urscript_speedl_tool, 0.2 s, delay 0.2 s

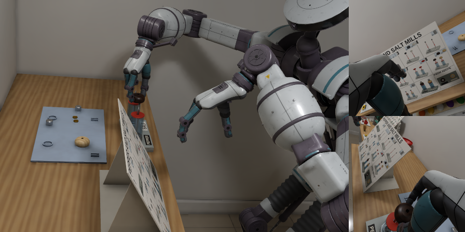R -53 611 1472, 11 99 -7, -54 0 -84, 29, tips 21 25 153, 22 92 154, 9 56 79. L 164 557 1125, 0 100 0, 95 0 31, 119, tips 22 14 152, 30 -130 154, 6 -130 154. Base. Camera 809, 6 42 91, 99 -13 0

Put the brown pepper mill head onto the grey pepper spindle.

speedl(in_tool([-0.001, -0.001, 0.021, 0.00, 0.00, 0.00]), a=5) # right
rq_move(225) # right
set_thumb([0.000, 0.000, 0.000]) # right
set_index([0.000, 0.000, 0.000]) # right
set_middle([0.000, 0.000, 0.000]) # right
speedl(in_tool([0.000, 0.000, 0.000, 0.00, 0.00, 0.00]), a=5) # left
rq_move(0) # left
set_thumb([0.000, 0.000, 0.000]) # left
set_index([0.000, 0.000, 0.000]) # left
set_middle([0.000, 0.000, 0.000]) # left
set_base([0.000, 0.000, 0.00])
